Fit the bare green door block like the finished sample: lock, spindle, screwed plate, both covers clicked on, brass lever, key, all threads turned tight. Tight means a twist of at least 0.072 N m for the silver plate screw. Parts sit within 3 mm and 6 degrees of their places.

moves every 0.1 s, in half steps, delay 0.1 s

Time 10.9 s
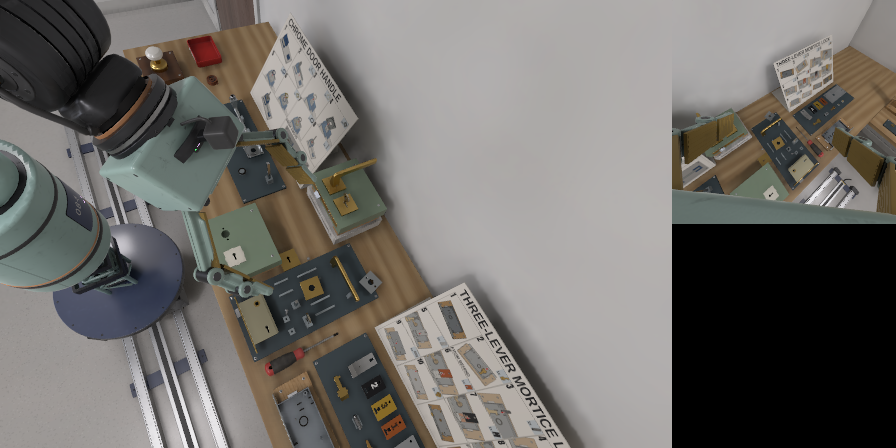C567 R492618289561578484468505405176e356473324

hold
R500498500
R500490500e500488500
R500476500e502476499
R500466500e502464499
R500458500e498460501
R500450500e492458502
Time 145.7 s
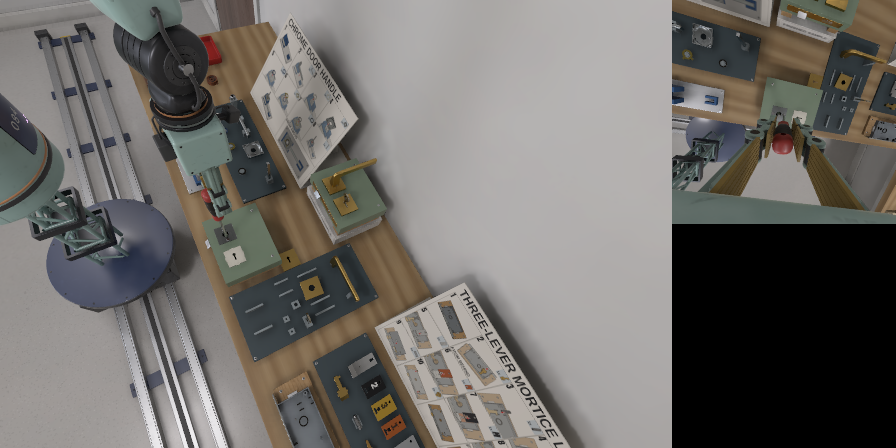C567 R453667326504599486549486414030e421469342

R503502483507606487500
R503500483507610487500
R501502484505610488500
R499502485505610488500
R496502484505610488500
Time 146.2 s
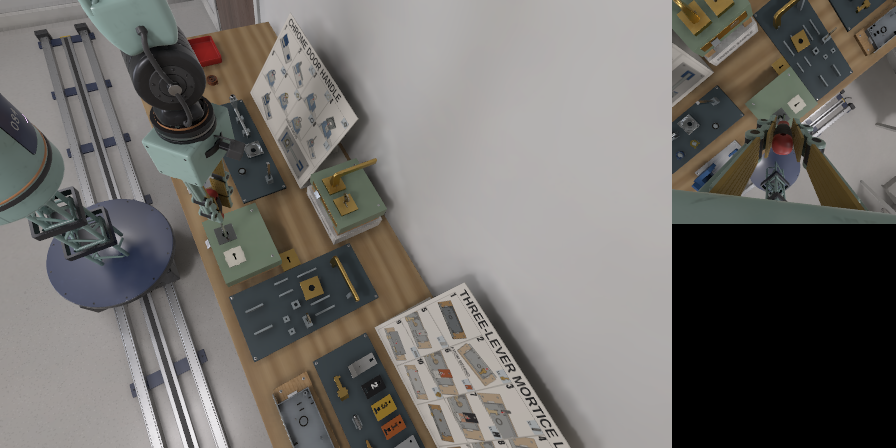C567 R453667322503599490455492411030e420469337

R495502485504610491500
R494502488504610494500
R493502490504608494500
R491502491504608494500
R490502494504610495500
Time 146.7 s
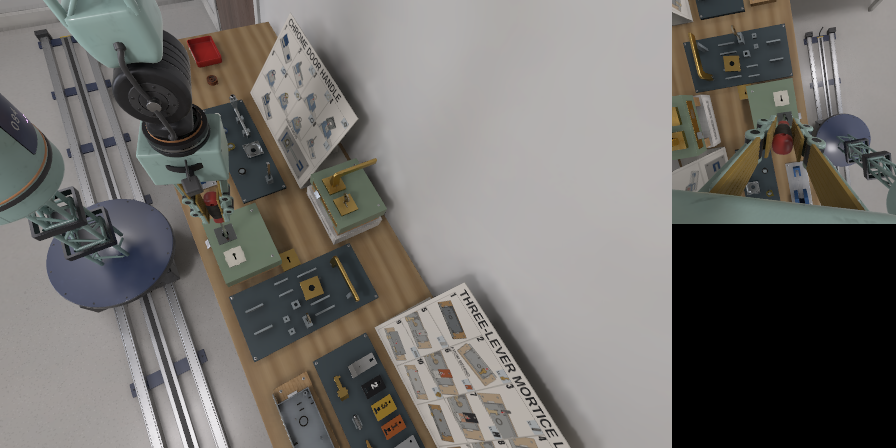C567 R451667318503600493400503496030e419468333

R492504497505608497500
R491504500505608497500
R492504502505608497500
R493502504505608497500
R494502505505606497500
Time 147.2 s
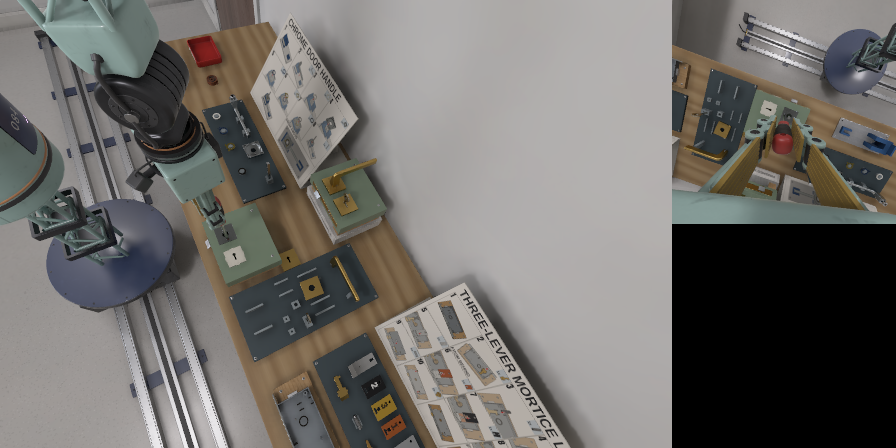C567 R449667318502600496447504584030e418468330

R496502506505606497500
R498502505506606499500
R501502506507608501500
R503502505507608501500
R503502505506606499500
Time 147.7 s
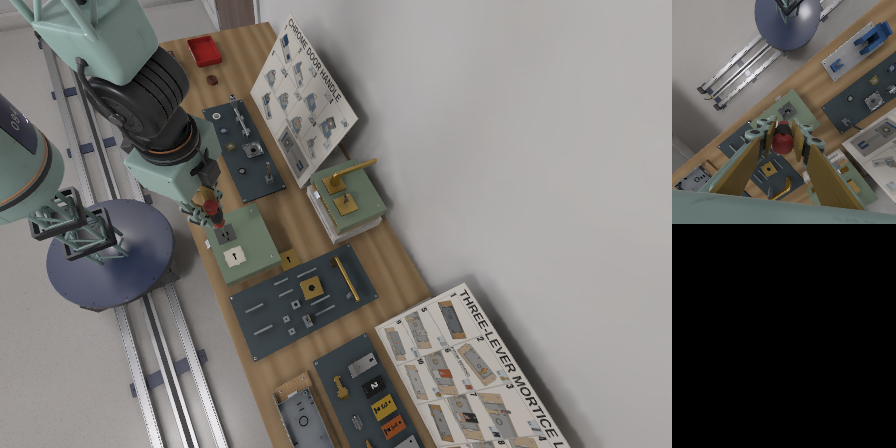C567 R448667319502600500545499589030e417468328

R504502503506606499500
R505502502507608501500
R508502498507608501500
R507502496507608501500
R506502495507608501500
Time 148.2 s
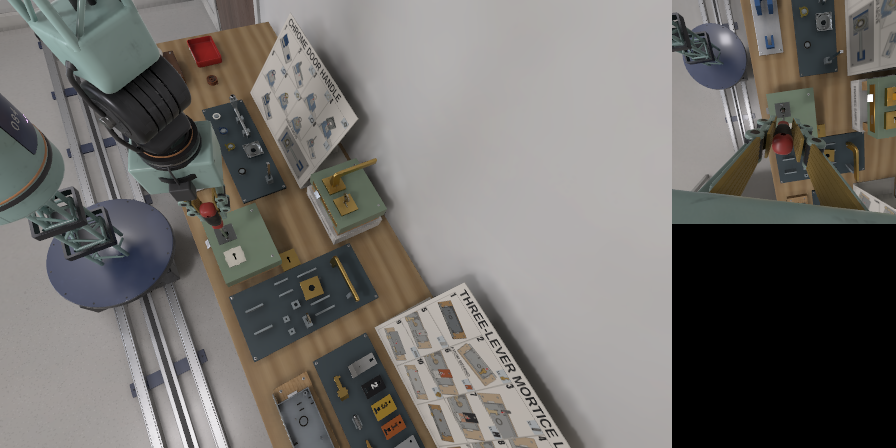C567 R450667320504600504600496507030e417468327

R506502495508608503500
R504502491508608503500
R504502489508608503500
R503502487511608504500
R500504487509608504500
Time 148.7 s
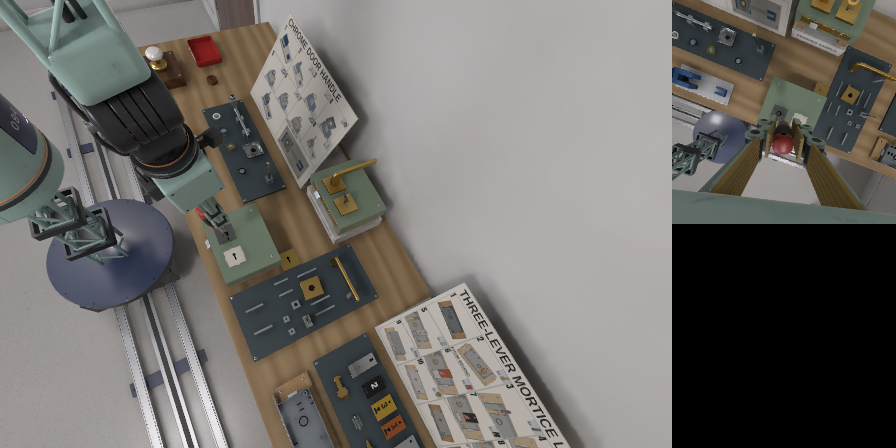C567 R452667317507600506556501417030e416469323

R495504487510608506500
R495504487510608506500
R491504487513608507500
R490504489513608507500
R488504490513608509500
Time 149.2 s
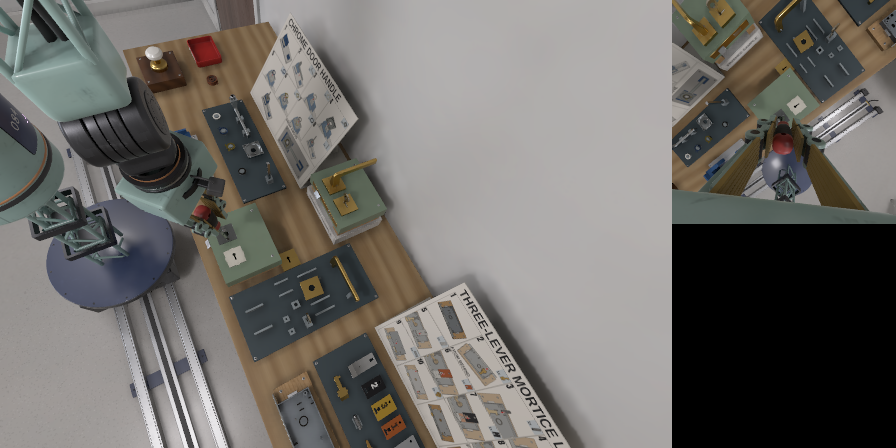C567 R451667313511599508455512412030e414469318

R489504492513600509500
R494504496507560505500
hold
R499502503500500500500
hold
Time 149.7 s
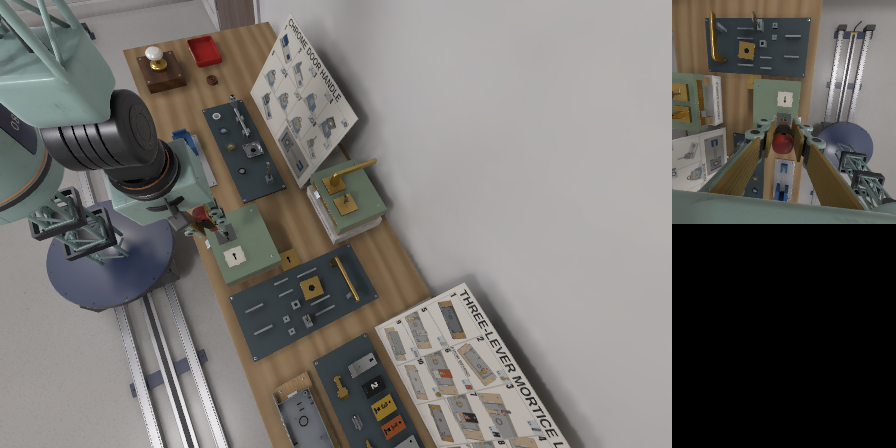C567 R449667311511599508408514463030e414469316

hold
R501496502500492500500
R502488504497480499500
R504488507494446496500
R509494509489410492500
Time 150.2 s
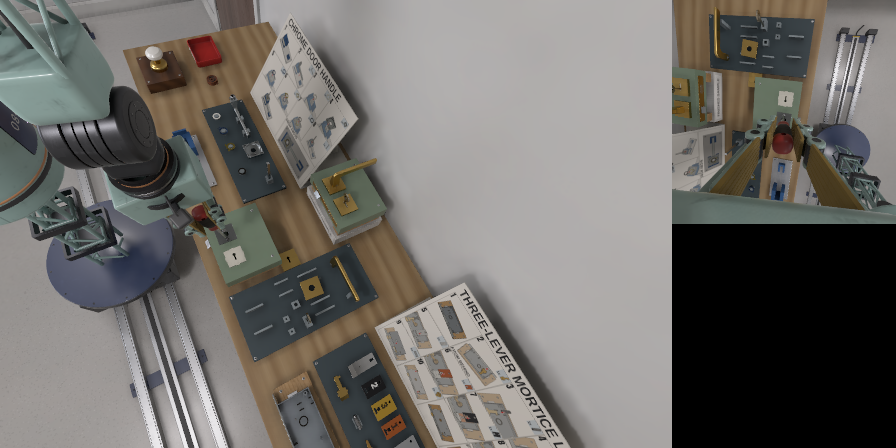C567 R449666312511599508411514456030e413468316

R511498512487394493500
R509496513486386494500
R507496514486390494500
R505498513488394495500
R503500514489392496500
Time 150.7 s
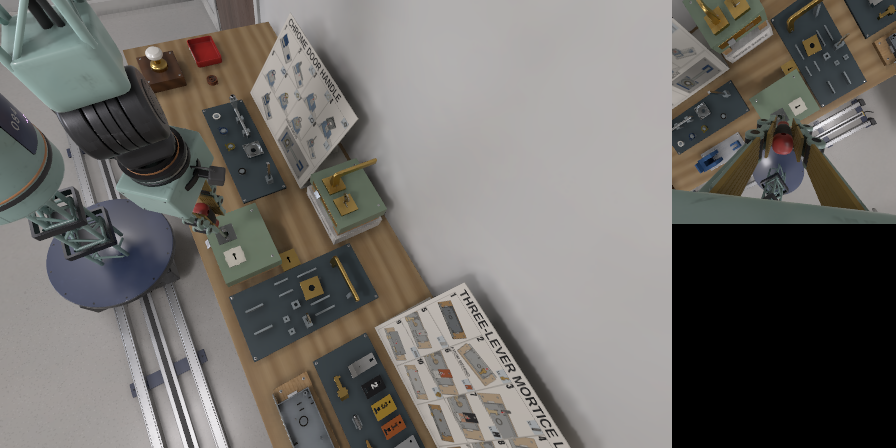C567 R451665315510599507487508401030e414467321

R500500513489392496500
R496500513491394496500
R495498512492394497500
R494500510490392498500
R493502508490392498500
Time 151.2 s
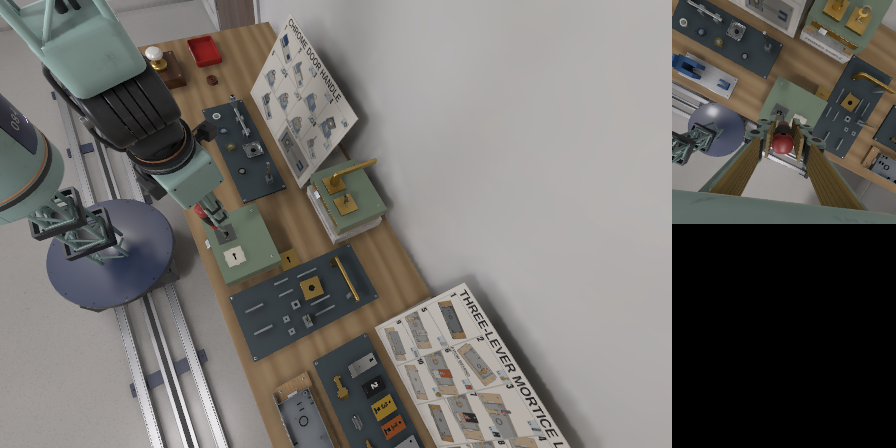C567 R451665319507600506579498439030e415467325

R492502506490394498500
R492500502491394500500
R494500501492392502500
R493500499492392502500
R494500496494392501500
